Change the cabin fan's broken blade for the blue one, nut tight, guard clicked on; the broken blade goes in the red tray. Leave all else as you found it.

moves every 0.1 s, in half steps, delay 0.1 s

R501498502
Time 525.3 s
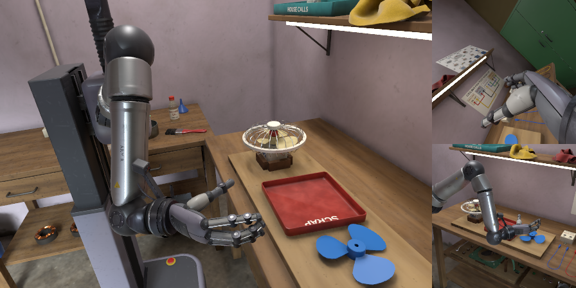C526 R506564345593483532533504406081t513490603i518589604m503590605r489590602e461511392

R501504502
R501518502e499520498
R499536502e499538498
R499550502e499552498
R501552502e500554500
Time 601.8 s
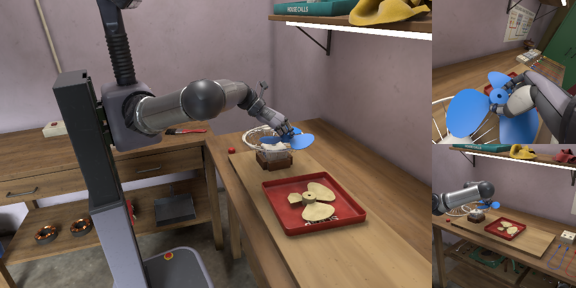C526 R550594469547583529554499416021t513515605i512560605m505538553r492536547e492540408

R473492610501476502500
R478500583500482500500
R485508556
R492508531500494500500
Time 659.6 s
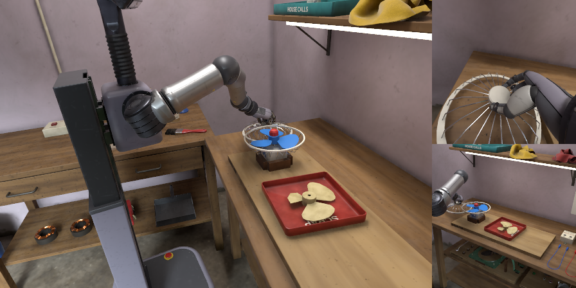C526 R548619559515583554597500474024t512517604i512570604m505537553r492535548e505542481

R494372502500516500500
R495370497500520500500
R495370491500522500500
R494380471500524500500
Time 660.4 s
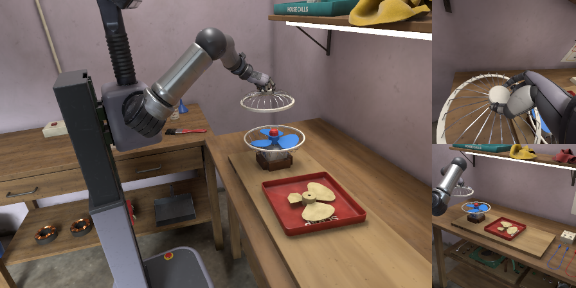C526 R547581548528583548587500450024t512517604i512570604m505537553r492536547e497521471

R491492374498522501500
R491498372498522501500
R491500372500522500500
R489500372500522500500
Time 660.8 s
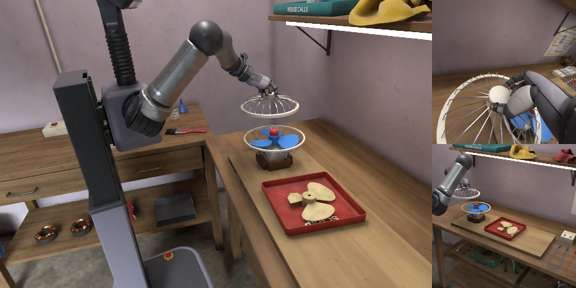C526 R546579526534583544579500439024t512517604i512570604m505537553r492536547e494515456

R489502372500522500500
R489504374498524501500
R491512382498524501500
R492534407498518501500e495518437
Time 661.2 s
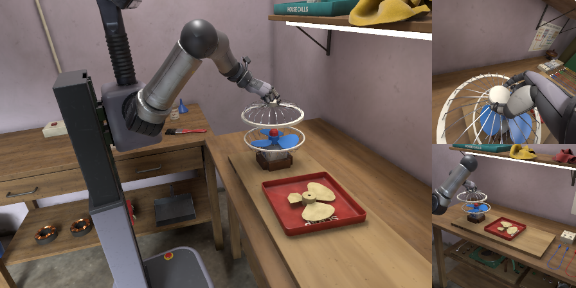C526 R545580503539583539570500429024t512517604i512570604m505537553r492536547e491514439

R494552435
R496558466
R499548488
R498528499
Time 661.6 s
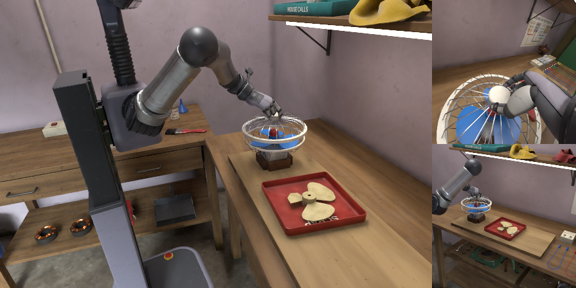C526 R544588492542583537566500425024t512517604i512570604m505537553r492536547e491517431

R497514503
hold
hold
hold
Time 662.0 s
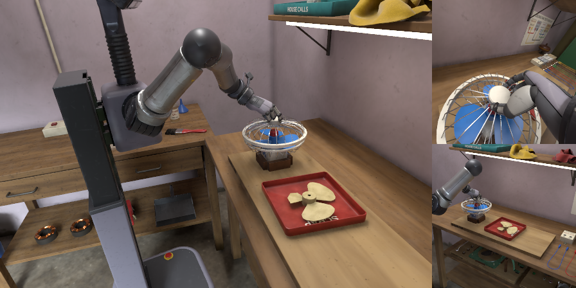C526 R544591492542583536566500425024t512517604i512570604m505537553r492536547e492518432

hold
R498498501
R499502502499500498500
R498506507501500498500
R496514509
R496518509501500498500
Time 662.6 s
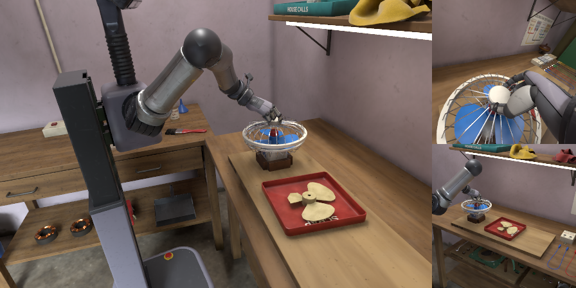C526 R544592493542583537566500425024t512517604i512570604m505537553r492536547e492518432

R497520505
R499518502
R499512502
R499506502
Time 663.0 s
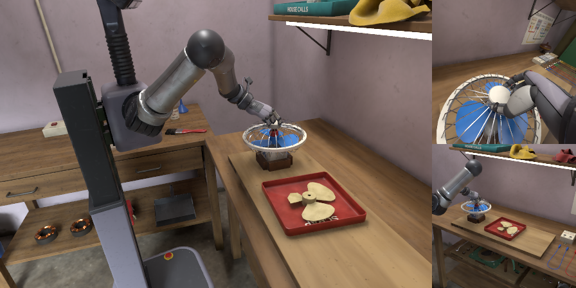C526 R544595493543582537566499425024t512517604i512570604m505537553r492536547e494519434

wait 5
R499500502
hold
hold
R499504502
R499508502
R499514502
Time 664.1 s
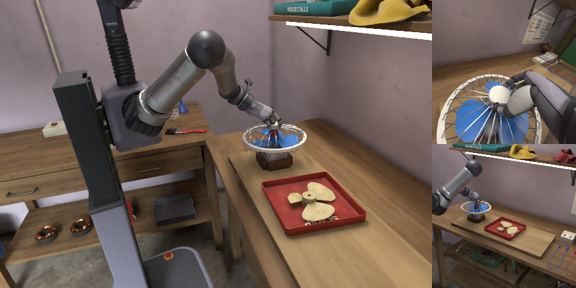C526 R544596493543582537566499425024t512517604i512570604m505537553r492536547e495520435

R499520502t505542480
R501524502
R501528502
R502530501t505542479i507449477
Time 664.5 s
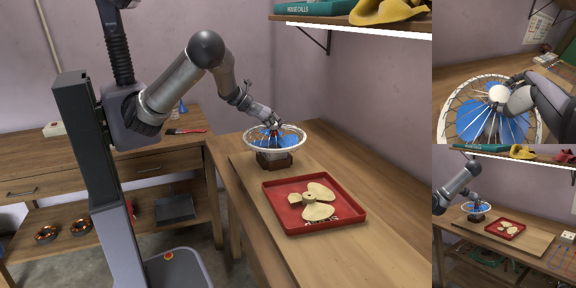C526 R544596493544582538566499425023t514518604i513571604m505537553r492536547e495520435

R502530501
R504530501
R505530503
R507532502
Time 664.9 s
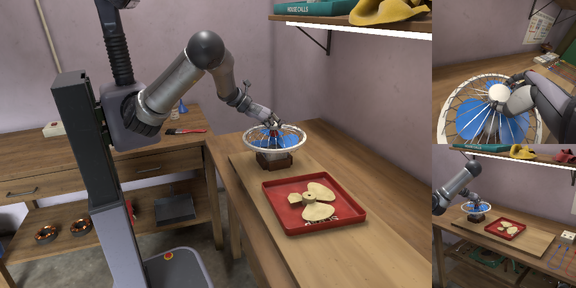C526 R543597493544581538567499426023t516519603i514572604m505537553r492536547e496520435

R507532502
R507534502
hold
hold
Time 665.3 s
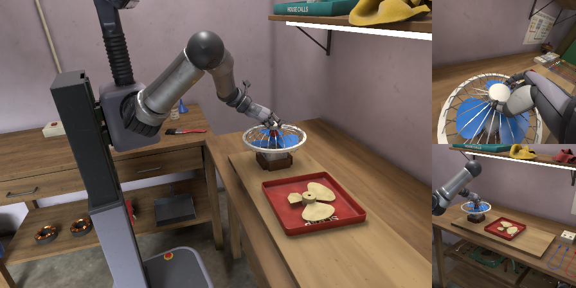C526 R543597494544581539567499426022t516520603i514573604m505537553r492536547e496520435

hold
R507524502
R507514502
R507504502
R506496500
R504492501
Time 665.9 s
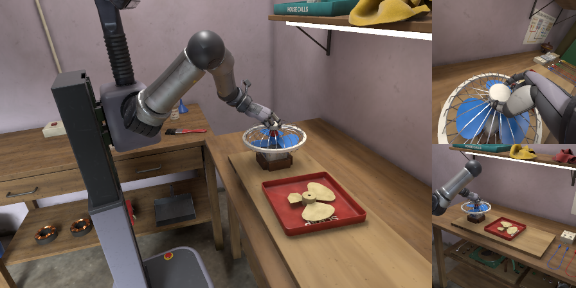C526 R543597494543582538567499426022t515520603i513573604m505537553r492536547e495520435

R504488499
hold
hold
hold
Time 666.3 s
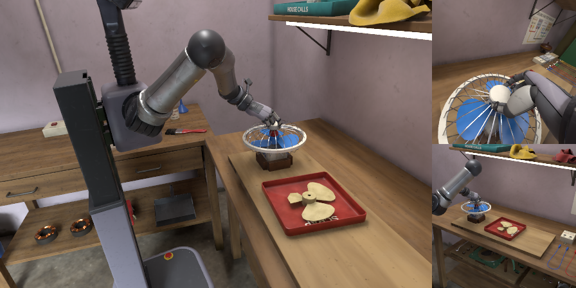C526 R544596494542583537566499425023t513519603i512572604m505537553r492536547e495519435

R498498501500500500500
hold
hold
hold
R498498501
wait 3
Rt507540480i508450481
R500496500t503521494i503474496
R501492498499498498500t500499500i500500501
Rt500499500i500502500
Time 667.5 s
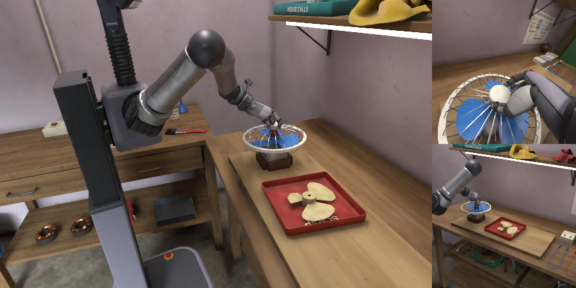C526 R544596494542583537566499425024t513518604i512571604m505537553r492536547e495519435

Rt500499499i500504499
R498496501500500500500t500499499i500505499
R498498501t500489499i500508500m500499503r500499502
Rt501478500i501513501m500500505r500499504
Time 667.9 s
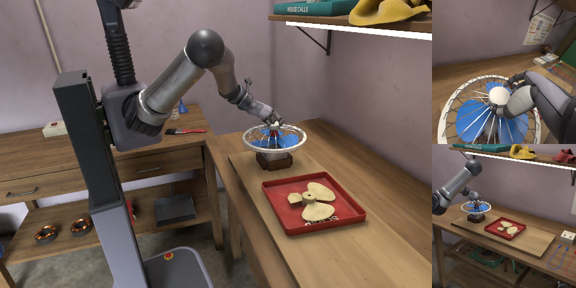C526 R544595493542583537567499426029t512515603i512576603m505537553r492536547e494519434

R499494502t501482500i501508501m500500505r500499504
R496476501t500491501i501501501m500500505r500499505
R492452500i501494501m500500505r500499505
R477426494i500496500
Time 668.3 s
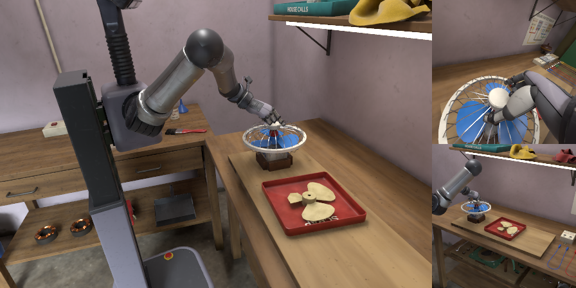C526 R544593493542583537567499426050t513496604i513582606m505537559r492534552e494519434

R463406488t500501500i500500499
R449400483i500502499m500500501e456496433
R442404479i500503498e472520425
R449422481i500503498e490534434
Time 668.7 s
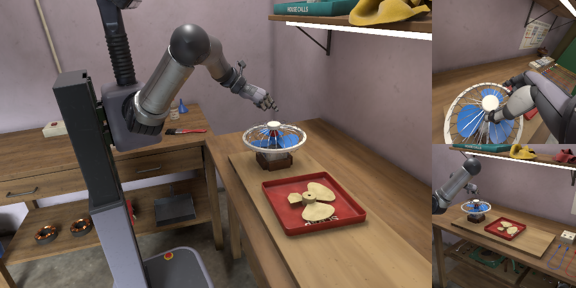C526 R538578491543582537567499426047t513498604i513577607m505537562r492534555e486515426

R460442484i500503498e497530453
R475466493i500504498e503524474
R487482499i500504498e506516486
Ri500504498
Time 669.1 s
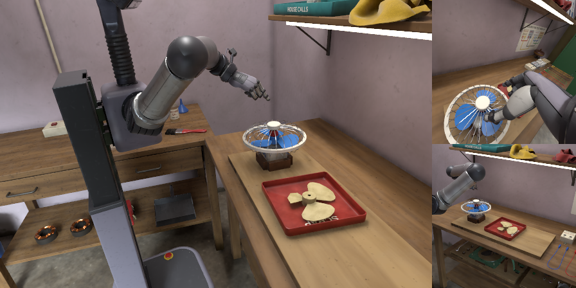C526 R531568488543582537567499426046t513498604i513577607m505537562r492534555e485520417

Ri500503498
Ri500503498
Ri500503498
Ri500504498
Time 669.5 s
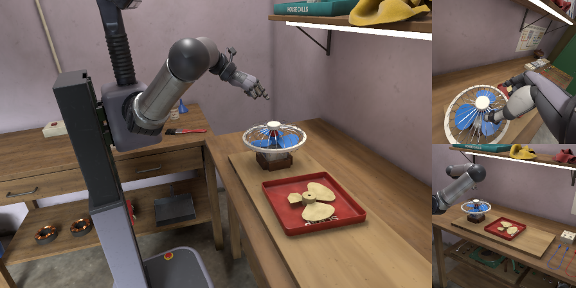C526 R531568488542582537567499426046t513498604i513577607m505537562r492534555e485521417

Ri500504498
Ri500504498
Ri500503498
Ri500503498
